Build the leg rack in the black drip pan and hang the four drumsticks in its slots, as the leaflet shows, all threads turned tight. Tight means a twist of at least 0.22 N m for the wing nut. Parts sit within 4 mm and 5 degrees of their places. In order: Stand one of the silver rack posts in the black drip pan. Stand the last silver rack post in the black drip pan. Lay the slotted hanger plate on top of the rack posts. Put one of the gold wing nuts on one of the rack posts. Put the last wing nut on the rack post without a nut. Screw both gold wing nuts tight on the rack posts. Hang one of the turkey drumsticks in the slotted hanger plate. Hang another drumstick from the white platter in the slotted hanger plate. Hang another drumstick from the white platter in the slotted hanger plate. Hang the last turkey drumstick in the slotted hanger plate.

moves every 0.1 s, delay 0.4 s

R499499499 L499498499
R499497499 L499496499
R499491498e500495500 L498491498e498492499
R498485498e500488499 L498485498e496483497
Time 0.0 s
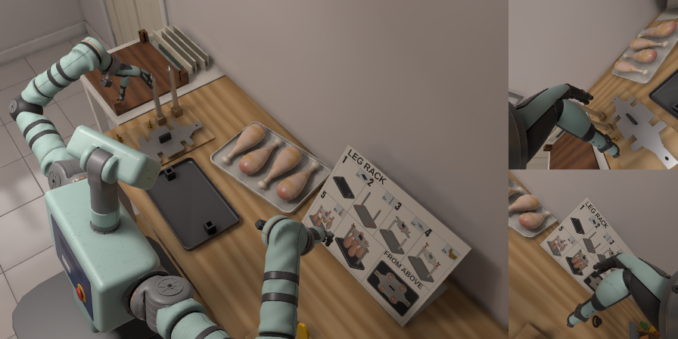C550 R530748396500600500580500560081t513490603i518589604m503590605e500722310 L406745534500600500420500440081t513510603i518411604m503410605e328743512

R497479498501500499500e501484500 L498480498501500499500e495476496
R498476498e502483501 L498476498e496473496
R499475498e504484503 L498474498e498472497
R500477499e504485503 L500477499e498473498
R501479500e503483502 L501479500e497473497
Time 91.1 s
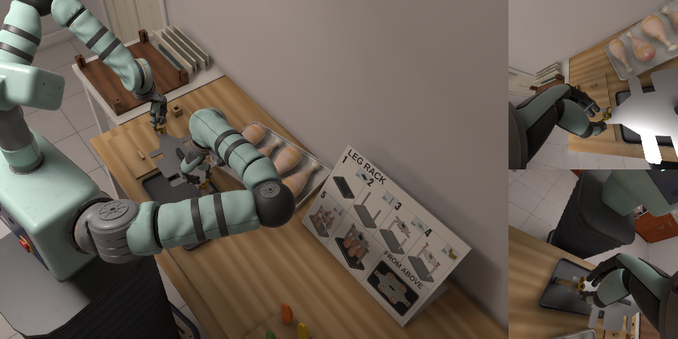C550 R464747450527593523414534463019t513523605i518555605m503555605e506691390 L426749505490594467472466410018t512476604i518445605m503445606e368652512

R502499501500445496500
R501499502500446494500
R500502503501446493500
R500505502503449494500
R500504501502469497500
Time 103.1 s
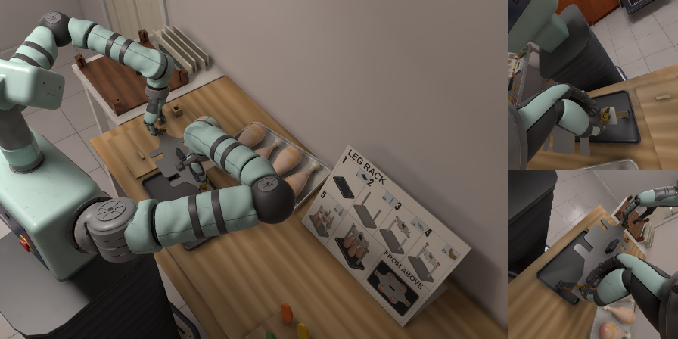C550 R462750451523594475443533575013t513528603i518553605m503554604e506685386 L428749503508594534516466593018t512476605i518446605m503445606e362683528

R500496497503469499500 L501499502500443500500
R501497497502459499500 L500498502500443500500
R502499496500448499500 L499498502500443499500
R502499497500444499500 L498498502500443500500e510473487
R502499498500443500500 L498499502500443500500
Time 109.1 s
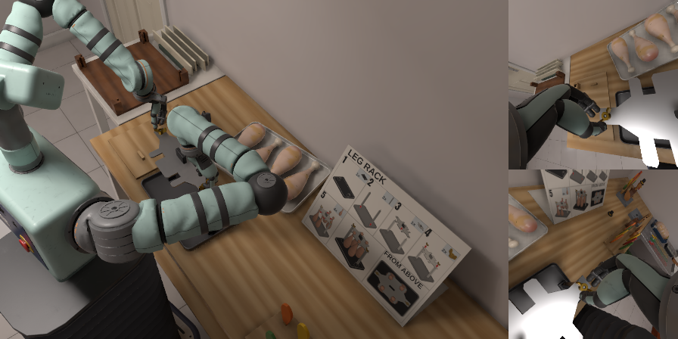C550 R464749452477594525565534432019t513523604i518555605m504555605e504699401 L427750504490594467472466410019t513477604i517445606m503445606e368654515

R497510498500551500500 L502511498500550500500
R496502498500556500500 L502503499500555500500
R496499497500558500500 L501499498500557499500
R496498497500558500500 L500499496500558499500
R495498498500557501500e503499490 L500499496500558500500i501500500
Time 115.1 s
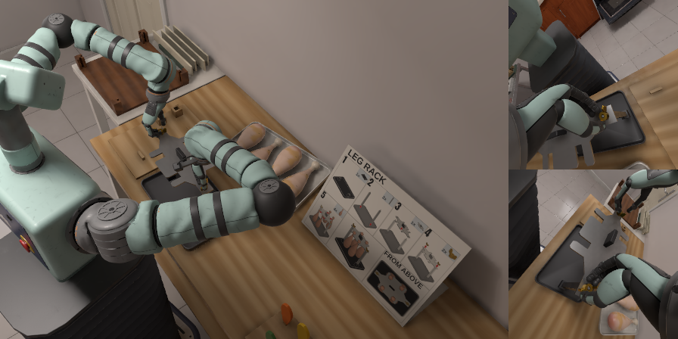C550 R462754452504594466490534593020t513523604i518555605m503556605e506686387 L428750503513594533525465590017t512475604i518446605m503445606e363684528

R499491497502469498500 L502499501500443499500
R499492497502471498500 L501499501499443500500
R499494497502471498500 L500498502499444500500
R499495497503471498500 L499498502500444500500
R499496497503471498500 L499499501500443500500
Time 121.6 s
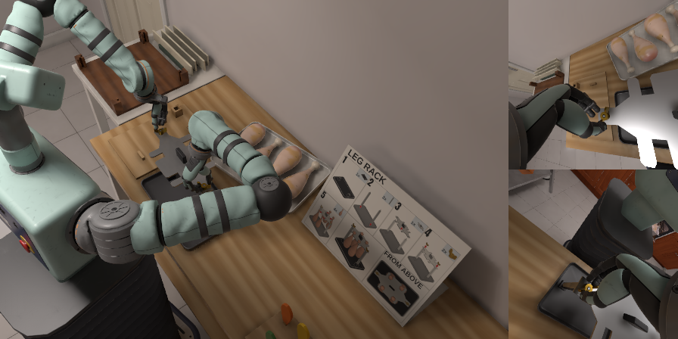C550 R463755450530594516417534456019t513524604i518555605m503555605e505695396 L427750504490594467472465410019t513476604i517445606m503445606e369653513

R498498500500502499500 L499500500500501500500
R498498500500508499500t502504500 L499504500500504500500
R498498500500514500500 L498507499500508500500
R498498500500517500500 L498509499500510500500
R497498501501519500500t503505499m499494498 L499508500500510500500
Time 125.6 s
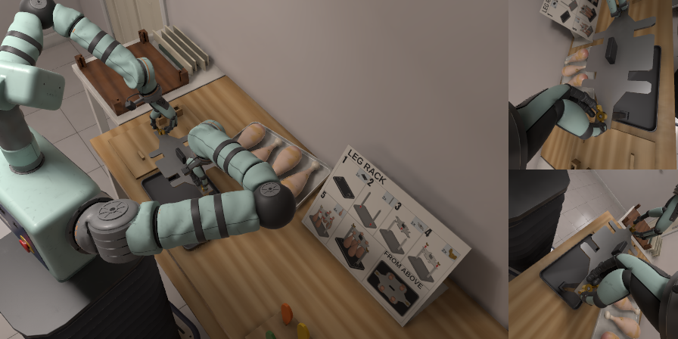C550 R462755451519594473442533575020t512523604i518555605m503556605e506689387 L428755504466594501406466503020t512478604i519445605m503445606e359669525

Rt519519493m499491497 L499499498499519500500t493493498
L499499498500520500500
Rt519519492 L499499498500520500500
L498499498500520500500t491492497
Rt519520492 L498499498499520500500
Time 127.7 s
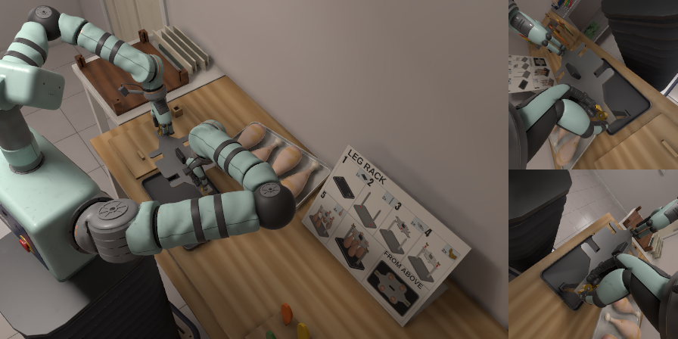C550 R462755451519594473441533573020t513523605i518555605m504556605e506689387 L428755504479594526440466572021t516478605i518444605m503445606e359681529

R499498497500467498500t512519493 L498499501500465501500i501507498
R498498497500465498500t510517494 L498499502500463500500e501484495
R497493497500467499500t508513494 L498495502500463500500t491490495
R498486497500471499500t504511496 L498489502500466500500t494492496
R497478497500479499500t501508497 L499479502500475500500t498494498i499504499
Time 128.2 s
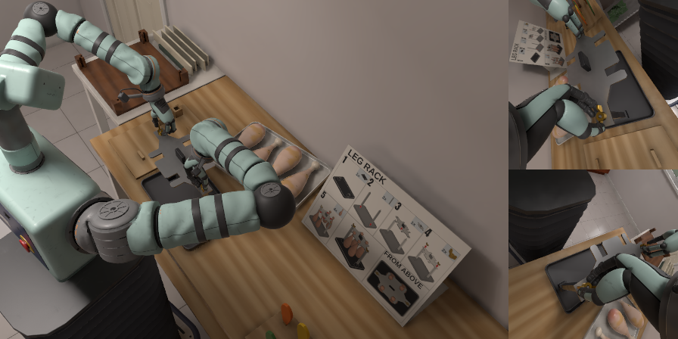C550 R463754451530594484417534544014t521528604i518555605m503555605e506691389 L427755504468594514414465538017t507475604i520446606m503445606e358676527

R498472498500488500500t493495503m500497499 L498471500500486500500t506502502
R499471499500495500500t489487504m500506502 L498470500500494500500t512508505i499496501
R499476499t489486504m500508503 L499474500500498500500t512508504i499495501
R500485499t492490502 L500482499t508506502i499495501
R500493500m501504501 L500492499t504503501
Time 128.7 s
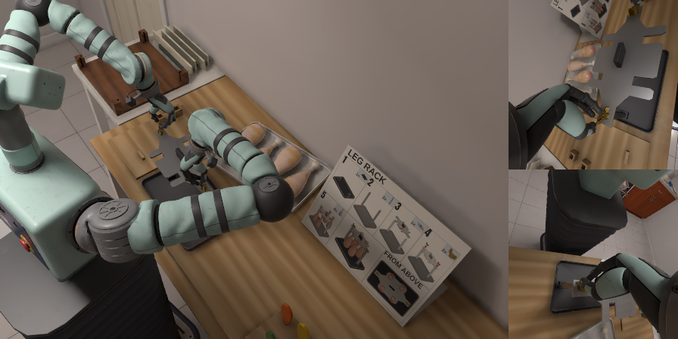C550 R462746451535594499406535503000t524538601i518555605m503546602e506688391 L427747504466594496407466489007t500468600i519451604m503445606e356665524

hold
R499499499
hold
B500500504
B501501513
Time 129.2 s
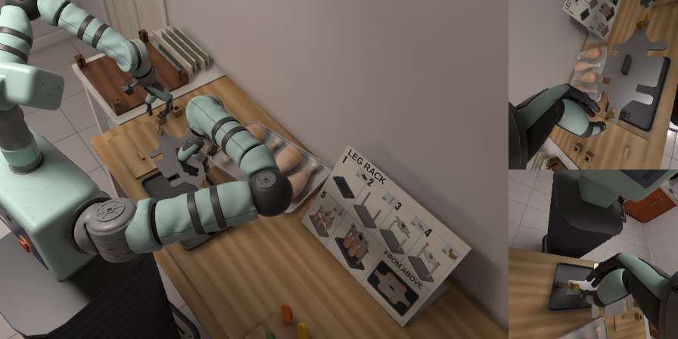C550 R463739451535594500406535502018t513524605i518555605m504555605e505684391 L427740504466594495407466487018t512476605i518446605m503445606e354661522

B501503526
B502504538
B503505549
B503506559
B503506566
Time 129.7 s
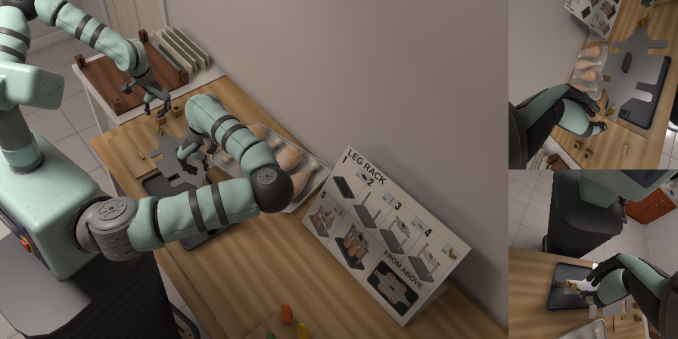C550 R460739455535594502406535497019t513524605i518555605m504555605e505684396 L421740507466594493408466482019t512476605i518445605m503445606e349661522

B503507571
B503507574
B503507574
B503507571
B503507567
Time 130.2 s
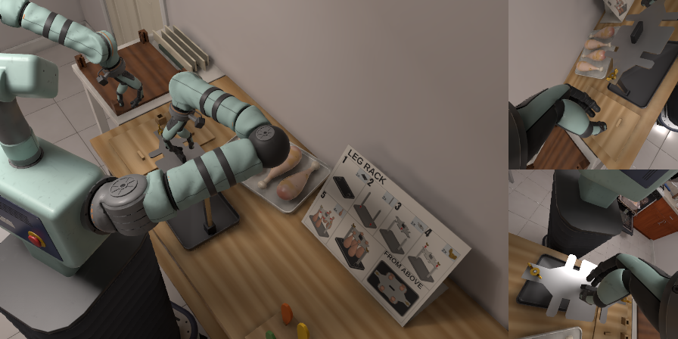C550 R447739475534594509409535477019t513524605i518555605m504555605e504684428 L398740517469594486414466463019t512476605i518445605m503445606e323661515

B503506561
B503505553
B502504542
B501503530
B501502517
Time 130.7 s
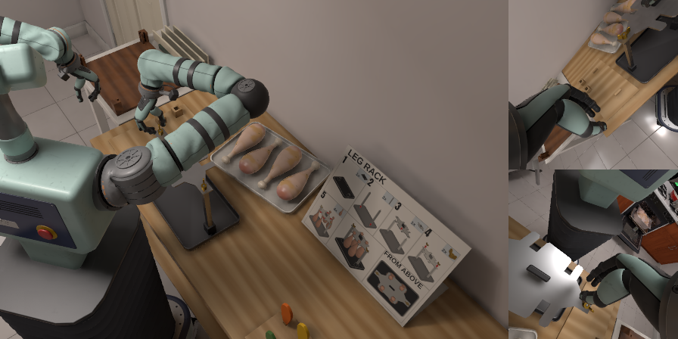C550 R425739493530594518419535454019t513524605i518555605m504555605e493684463 L367740521474594478427466441019t512476605i518445605m503445606e295661499

hold
hold
hold
hold
hold
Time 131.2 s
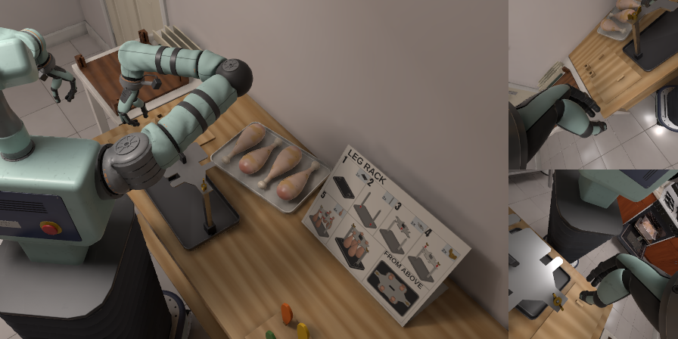C550 R416739498529594521424535446019t513524605i518555605m504555605e486684476 L355740520476594476433466434019t512476605i518445605m503445606e286661492

hold
Re501507501
Re501519503 Le501501501
Re501531504
Re499533504
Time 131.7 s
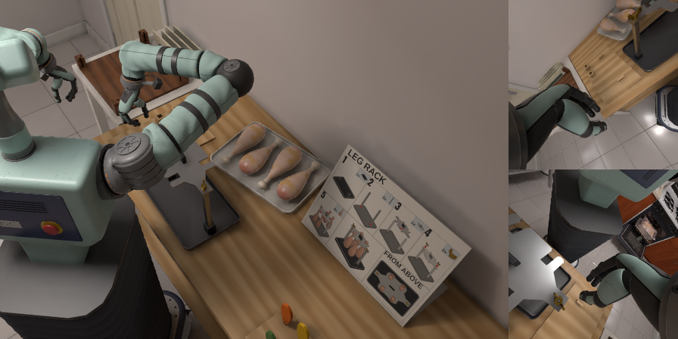C550 R416739499528594521423535446019t513524605i518555605m504555605e486684476 L356740521476594476433466434019t512476605i518445605m503445606e286661492

Re497535504
Re496534503
hold
Re498508501
hold
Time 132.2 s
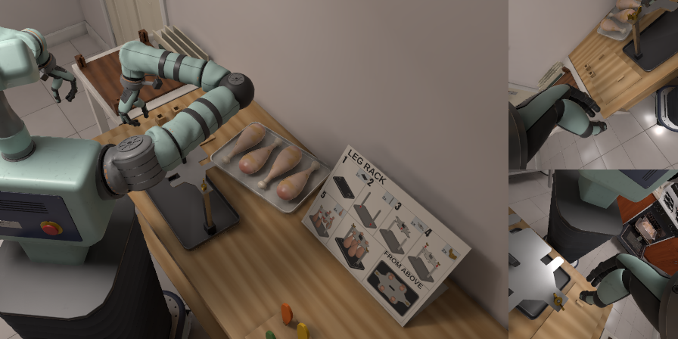C550 R416739499528594520423535446019t513524605i518555605m504555605e486699477 L356740521476594476433466434019t512476605i518445605m503445606e286661492

hold
R507501505501503502500t500499500i500501500m500501500
R516504513502506504500t500494500i500506500m500507500
R527507522505510506500t500488500i500512500m500512500
R536510528507514508500t500488500i500512500m500512500
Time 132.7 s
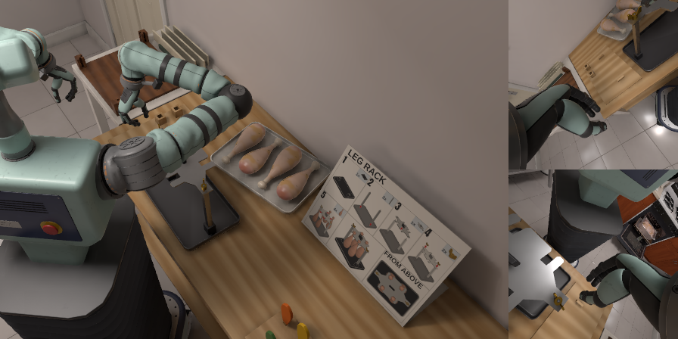C550 R416739498528594521423535446019t513524605i518555605m504555605e485705478 L356740520476594476433466434019t512476605i518445605m503445606e286661492

R542515526508516509500
R544519521509516509500
R544522514509516508500t500498500e520523459
R544525508510517508500e518524454
R545529501511517507500e516522448
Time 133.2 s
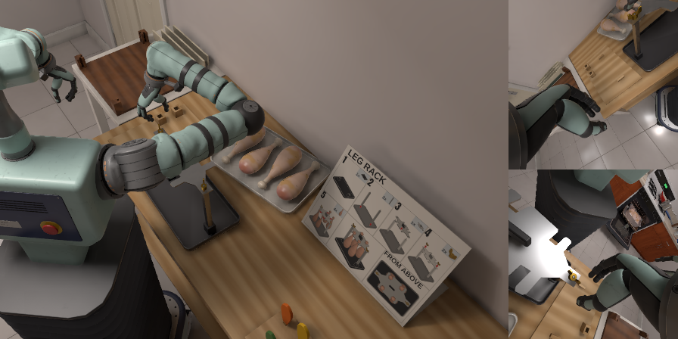C550 R432745511521595524410528467043t513512605i518567605m504567605e496712464 L356740521476594476433466434019t512476605i518445605m503445606e286661492

R546531495512516506500e513520444
R546533491512516506500e507521445
R545534490511517505500e502523446
R544533489512517505500e496524448
R542533487512517505500e490527450
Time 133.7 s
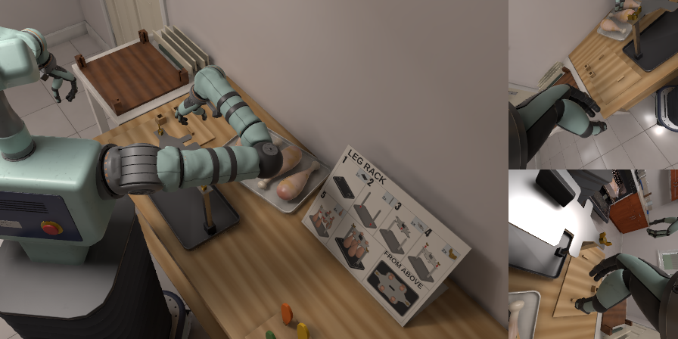C550 R457760515516592536401516501046t513510605i518568605m504568605e505724437 L356740520476594476433466434019t512476605i518445605m503445606e286661492

R539534482512517504500e483529450
R535533476512517503500e477530450
R531532470513517502500e471529449
R527533466513517501500
R523532462513517500500
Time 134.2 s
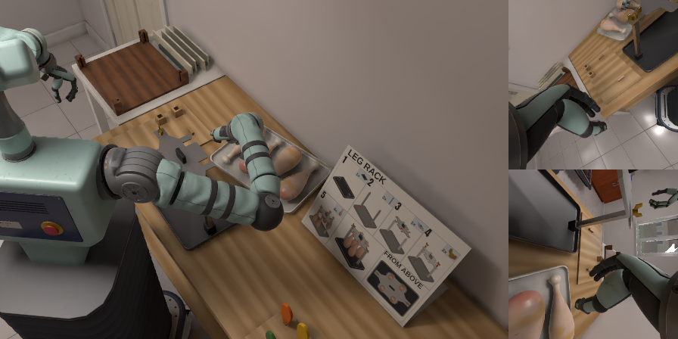C550 R481779508520584550406502534046t513510605i518568605m504568605e502738409 L356740520476594476433466434019t512476605i518445605m503445606e286662492

R520529461512516500500
R514522469509512499500
R508514479505508499500
R504507490503505500500
hold
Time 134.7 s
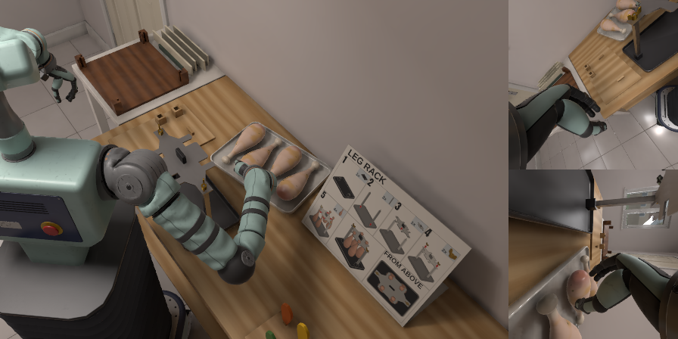C550 R497797490535572560421489560046t513510605i518568605m504568605e482752383 L356740520476594476433466434019t512476605i518445605m503445606e286662492

hold
hold
hold
hold
R498497499
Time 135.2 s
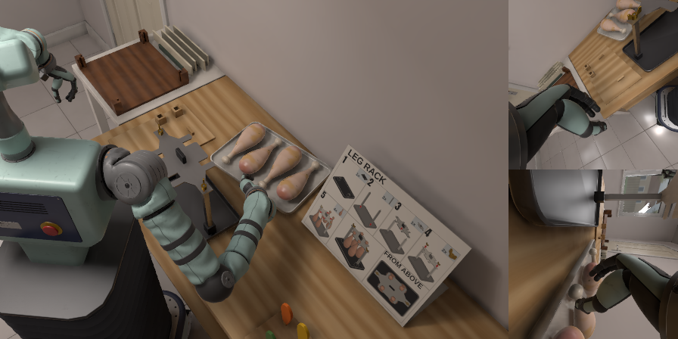C550 R500801485540569561426486566046t513510605i518568605m504568605e475755379 L356740521476594476433466434019t512476605i518445605m503445606e287662492

hold
R499498500
hold
hold
hold
R501501501500499499500
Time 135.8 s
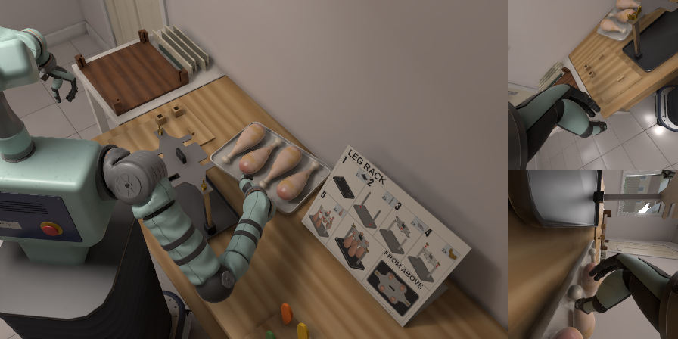C550 R499801485540569561426486566046t513510605i518568605m504568605e475755379 L356740520476594476433466434019t512476605i518445605m503445606e287662492

R502504504
R504507508
R505510510
R506511510
R505509508499500500500
R504506506
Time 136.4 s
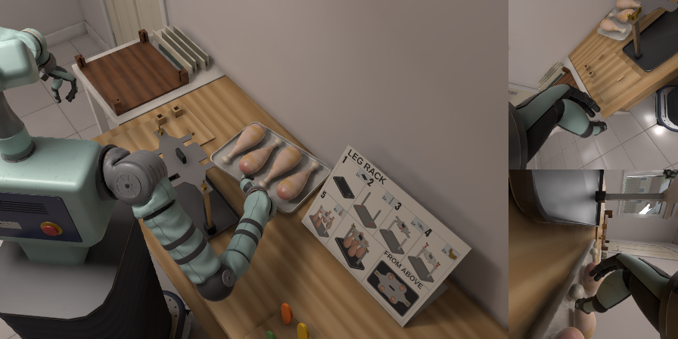C550 R500802486540568561425486565046t513510605i518568605m504568605e475756382 L356740520476594476433466434019t512476605i518445605m503445606e287662492

R503503504
hold
R499499499
Rt500503500i500497500m500497500
Rt500505500i500495500m500495500
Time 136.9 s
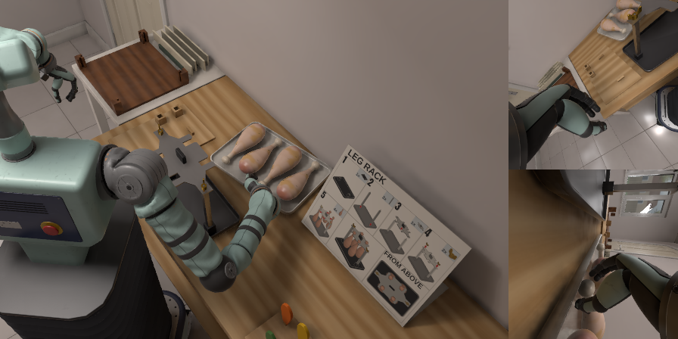C550 R503808491540569561425487565046t513510605i518568605m504568605e476759388 L356740521476594476433466434019t512476605i518445605m503445606e287662492

Rt500505500i500495500
Rt500505500i500495500m500495500
Rt500504500i500495500m500495500
Rt500504500i500495500m500495500
Rt500504500i500494500m500495500
Rt500505500i500494500m500495500
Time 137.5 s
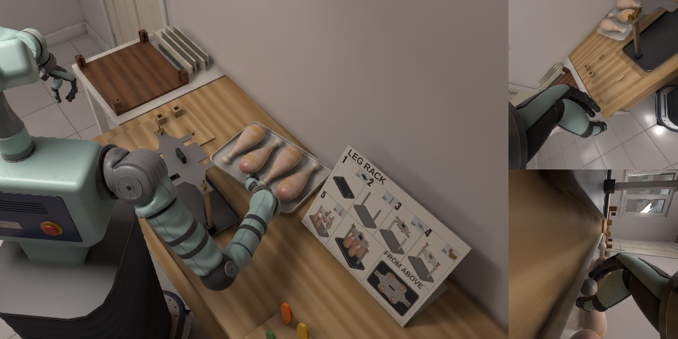C550 R503809491540569560425487565037t513514605i518564605m504564605e476759388 L356740521476594476433466434019t512476605i518445605m503445606e287662492

Rt499500500i500499500m500495500
Rm500495500
Rt500507499i500495499m500499500
Rt502518496i499488497m500497499
Rt502521494i499487496m500497498
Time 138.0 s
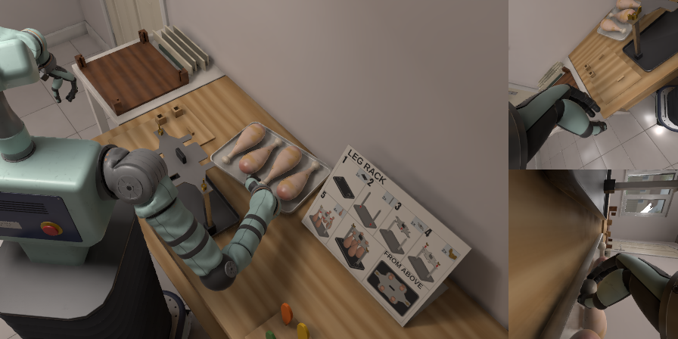C550 R503808491540569560425487565027t513518605i518558606m504557605e476759388 L356740520476594476433466434019t512476605i518445605m503445606e287662492

Rm500495498
Rt501519495i500487496m500494498
Ri500486496m500494498
Rt501519495
hold
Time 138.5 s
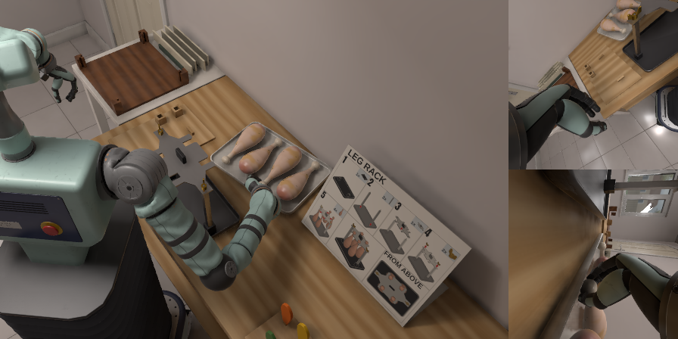C550 R503809491540569560425487565023t513521604i517556605m504556605e476759388 L356740520476594476433466434019t512476605i518445605m503445606e287662492

Rt502522493i499485495m500494497
Rt502525491i499483494m500493497
R500494500499499501500
R501489501496500504500
R502482502492500507500t502524492
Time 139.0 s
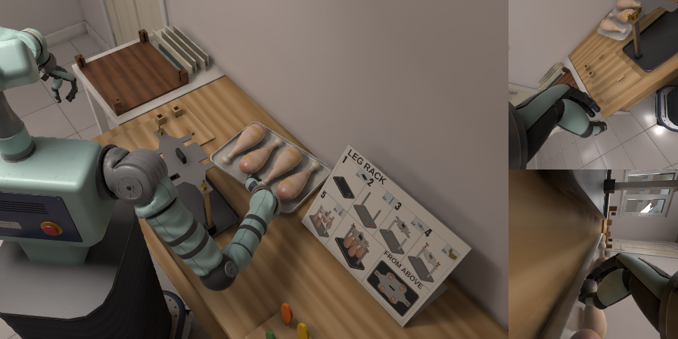C550 R503809491540569560425487565022t513521604i518556605m503555605e476759388 L356740520476594476433466434019t512476605i518445605m503445606e287662492

R503474504489500510500
R505467506485500512500
R506464508483500514500
R508462510483500515500
R508463512483500516500
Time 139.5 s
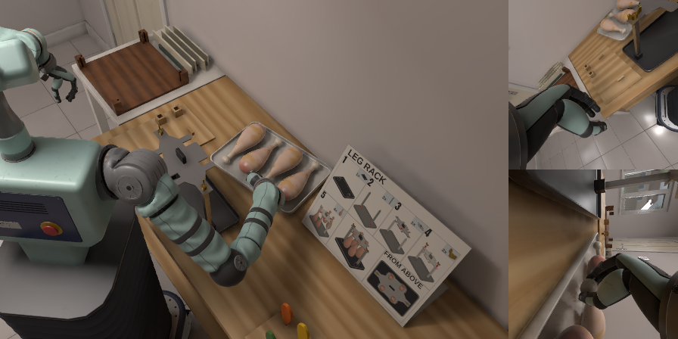C550 R504802492532579552427486567021t513521604i518556605m503555605e486751389 L356740520476594476433466434019t512476605i518445605m503445606e287662492

R508465515484503515500
R507468517485506514500
R505471519487511513500
R503475520489515512500
R504479520491517513500
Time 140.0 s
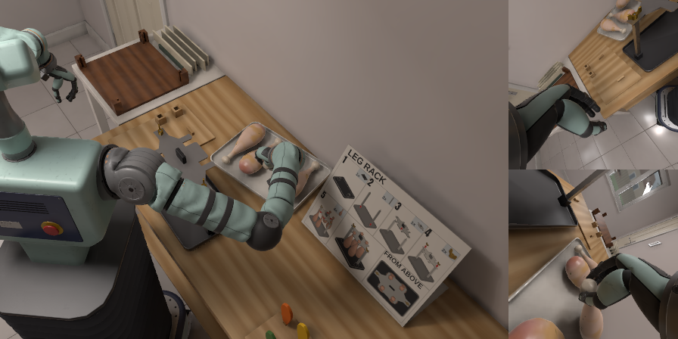C550 R508784498507597523431488572021t513521604i518556605m503555605e504730404 L356740521476594476433466434019t512476605i518445605m503445606e286662492

R506481519492517513500
R509483518492517513500
R511485516493518514500
R513487514494518514500
R515488512495517514500
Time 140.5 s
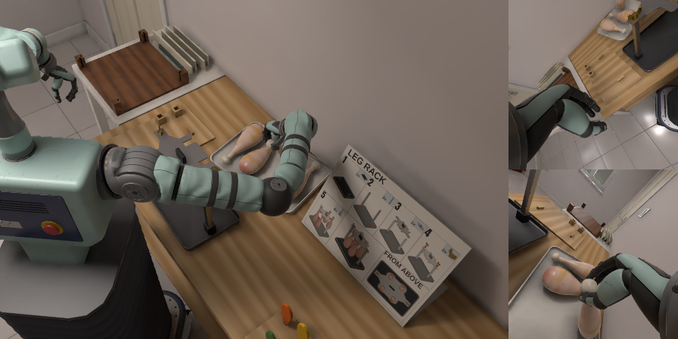C550 R511772509485599503456490589021t512522604i519555605m503555605e509721419 L356740521476594476433466434019t512476605i518445605m503445606e286661492

R517490508496518515500
R519491505497518515500i498483494m501491497
R519491502498516514500
R517488501498514512500
R511480501499510508500
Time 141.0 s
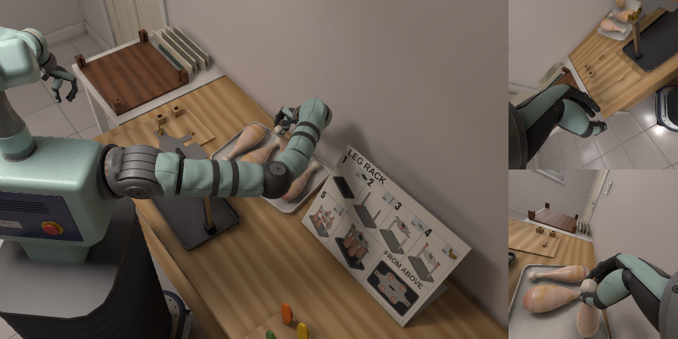C550 R519766516457590501491494599021t512522604i519555605m503555605e508721429 L356740521476594476433466434019t512476605i518445605m503445606e286661492

R504472500499506504500e502494500
R495467498500501502500e503491495
R487467495500497500500
R474473493500493500500
R463479491500490500500e502497488
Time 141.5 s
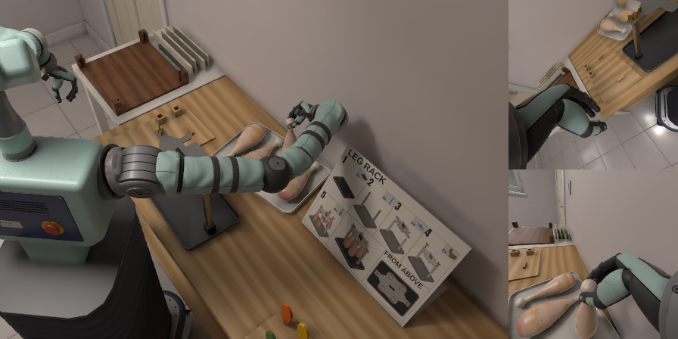C550 R526758518441580510514498599021t512521604i517556605m503555606e508719431 L356740521476594476433466434019t512476605i518445605m503445606e286661492

R458484489500488500500e501501488
R455489489500487500500
R453493489500486500500
R453495488500486500500
R453497488500487500500
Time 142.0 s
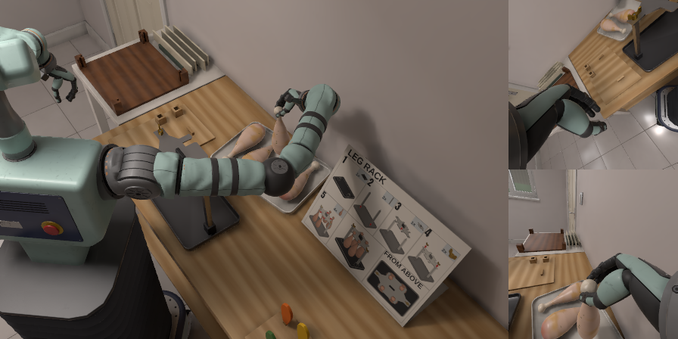C550 R509746514440580500498499600021t512521604i517556605m503555606e510715424 L356740520476594476433466434019t512476605i518445605m503445606e286661492

R453499488499487500500
R453501489499487501500
R454504489500487501500
R456507489500487500500
R459510489500489500500
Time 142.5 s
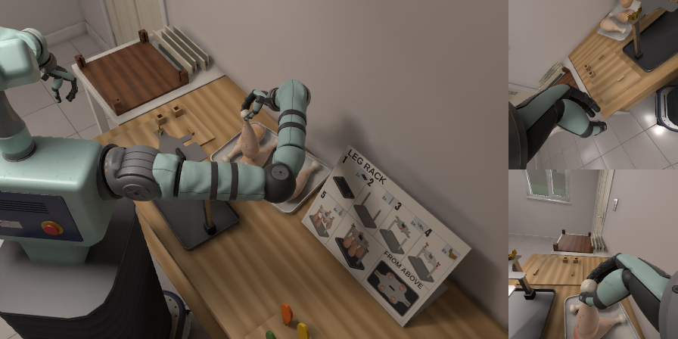C550 R486745508442581486476500597021t512521604i517556605m503555606e510714420 L356740521476594476433466434019t512476605i518445605m503445606e286661492

R464511489500491500500
R470510489500494500500
R478507490500497501500
R485505490
R491502493501499500500
